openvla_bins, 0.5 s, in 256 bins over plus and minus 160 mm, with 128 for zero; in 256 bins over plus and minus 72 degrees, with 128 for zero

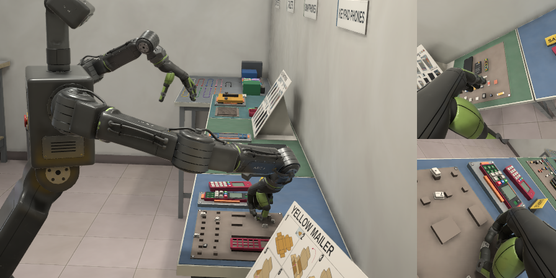R 140 229 1643, -3 97 24, -40 -23 89, 2, tips 18 34 106, 18 58 108, 7 44 67, -10 40 60, -21 39 54. L -110 -145 2039, -3 97 24, -95 5 -31, 96, tips 15 12 123, 21 -106 124, 4 -106 125, -13 -107 122, -28 -104 102. Base. Camera 1505, 3 -97 -24

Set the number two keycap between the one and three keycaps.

127 101 124 128 129 128 0 128 128 128 128 128 128 128 129 127 128 129 127 128 129 127 128 128 128 128 128 128 255 128 128 128 128 128 128 128 128 128 128 128 128 128 128 128 128 128 128
